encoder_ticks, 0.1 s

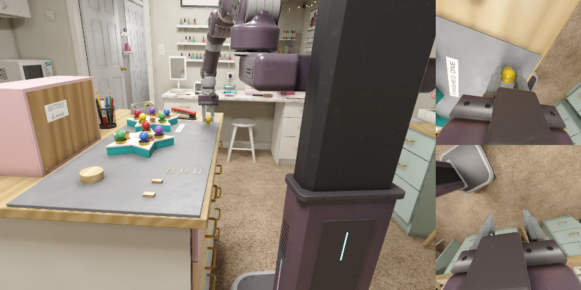R joints 14 21 36 112 0 11 -90, 349 -258 178, 0 0 -100, 98 -22 0, 63. L joints 10 78 15 48 0 40 -10, 567 276 37, 0 0 -100, 0 -100 0, 30. Torso joints 871. Base. Camera -646 351 348, 93 -10 -35, -10 -100 2
2202,2284,2458,3322,2044,2175,1019,63,2161,2933,2213,2593,2052,2499,1932,30,871,0,0,2048

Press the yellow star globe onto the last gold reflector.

2202,2284,2458,3322,2044,2175,1019,63,2161,2933,2213,2593,2052,2501,1932,15,871,0,0,2048
